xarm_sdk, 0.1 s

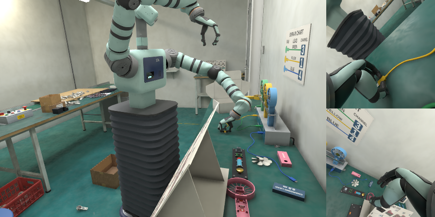R 431 -54 513, 0 0 -100, 99 -15 0, 35, tips 12 15 104, 18 63 106, 4 63 105. L 426 195 -3, 0 0 -100, 92 40 0, 3, tips 15 -27 90, 16 -48 91, 6 -37 54. Base. Camera 761 -918 485, -55 79 -27, 83 55 -7
right.set_servo_cartesian([430.7, -53.5, 513.3, -179.8, 0.3, 81.7])
right.set_gripper_position(372)
right.move_thumb(12.3, 15.0, 104.3)
right.move_index(18.0, 62.8, 105.6)
right.move_middle(3.7, 63.0, 105.2)
left.set_servo_cartesian([426.0, 194.7, -2.7, -179.9, 0.0, 113.7])
left.set_gripper_position(28)
left.move_thumb(15.1, -27.4, 90.1)
left.move_index(15.8, -48.3, 91.3)
left.move_middle(5.5, -37.0, 53.9)
base.move(0.0, 0.0, 0.0)

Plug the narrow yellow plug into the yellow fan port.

right.set_servo_cartesian([431.0, -53.3, 513.2, -179.8, 0.2, 81.7])
right.move_thumb(12.5, 14.8, 103.9)
right.move_index(18.0, 62.4, 105.6)
left.set_servo_cartesian([425.9, 195.1, -4.0, -180.0, 1.7, 113.7])
left.set_gripper_position(0)
left.move_thumb(15.7, -33.2, 87.7)
left.move_index(16.6, -42.6, 88.9)
left.move_middle(5.5, -37.0, 53.0)
